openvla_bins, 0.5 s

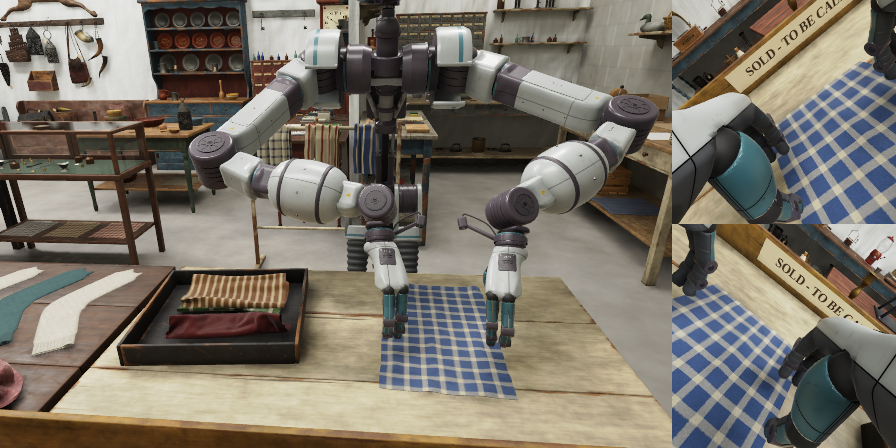R 119 208 968, 1 94 35, 3 35 -94, 55, tips 22 20 153, 30 96 155, 6 96 154. L 329 215 934, 2 93 36, 24 -36 90, 55, tips 21 -20 153, 30 -96 155, 6 -96 154. Base. Camera 1402, -2 -93 -36

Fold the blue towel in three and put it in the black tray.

129 140 122 131 128 127 119 128 128 128 128 128 128 128 128 128 125 140 121 128 128 128 120 128 128 128 128 128 128 128 128 128 128 128 128
